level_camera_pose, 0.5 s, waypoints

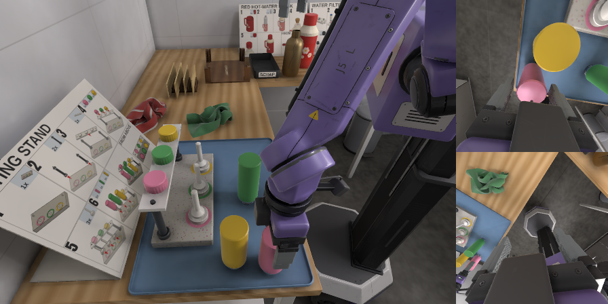R 198 149 838, 0 100 0, 67 0 74, 94. L 86 420 227, 0 100 0, -4 0 100, 74. Camera 529, -1 66 76, 100 1 0
R549537459500600500567500574094 L522605307500600500496500600074

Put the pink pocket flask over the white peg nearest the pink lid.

R550537460 L521605307500600500496500600043
